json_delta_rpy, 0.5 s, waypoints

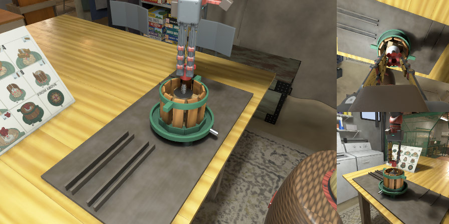R 536 54 244, -2 2 -100, 44 -90 -2, 41. Camera 196 548 558, 49 -60 -63, -76 -64 2

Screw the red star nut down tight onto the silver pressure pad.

{"arm": {"position": {"x": -0.4, "y": -0.2, "z": -8.1}, "rotation": {"roll": -0.2, "pitch": 0.0, "yaw": 0.3}, "grip": 0.23}}
